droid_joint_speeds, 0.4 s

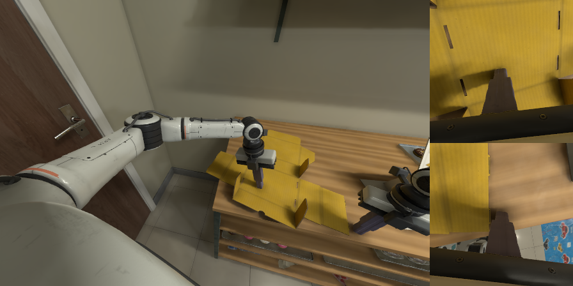R joints 90 47 -107 87 91 -73 47, 507 -288 834, 0 0 -100, -13 -99 0, 0. L joints 75 23 -86 78 88 -71 52, 519 33 837, -1 -31 -95, 0 -95 31, 0. Torso joints 365. Base. Head 28 41. Camera 145 39 1342, 67 35 -66, 47 -89 0

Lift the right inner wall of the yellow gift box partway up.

[-0.02, -0.12, 0.04, -0.13, 0.10, -0.10, -0.03, 1.00, -0.01, 0.00, 0.00, -0.02, 0.00, 0.01, -0.01, 1.00, -0.001, 0.000, 0.000, 0.000, 0.00, 0.00]
